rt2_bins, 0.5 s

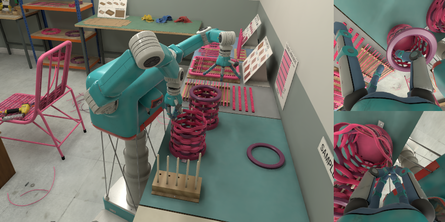R 243 -18 206, 0 2 -100, -100 10 0, 1, tips 0 -7 123, 7 0 123, 0 8 123, -7 0 123. L 352 348 281, 1 -1 -100, 28 -96 1, 39, tips 0 26 123, 95 0 110, 0 -26 123, -95 0 109. Base. Camera 679 -919 880, -39 74 -54, 88 47 2

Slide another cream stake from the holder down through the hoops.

0 128 128 125 128 128 128 255 128 111 139 151 128 147 128 152 147 105 127 149 128 128 128 128 128 128 175 128 128 128 128 128 128 128 128 128 128 128 128 128 128 128
